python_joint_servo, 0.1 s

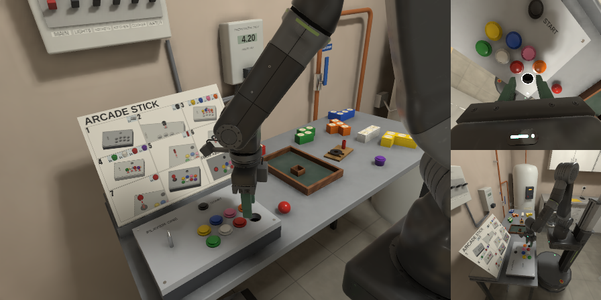R joints -40 33 111 0 37 -5, 383 185 897, 0 0 -100, 71 -71 0, 43. Torso joints 468. Base. Camera -24 470 1305, 77 -45 -46, -54 -84 -9
arm.servo_j([-0.694, 0.572, 1.930, 0.001, 0.638, -0.091])
arm.gripper.move(0.043)
torso.move(0.468)
base.move(0.000, 0.000, 0.000)

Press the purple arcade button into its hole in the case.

arm.servo_j([-0.586, 0.531, 1.992, -0.001, 0.618, -0.197])
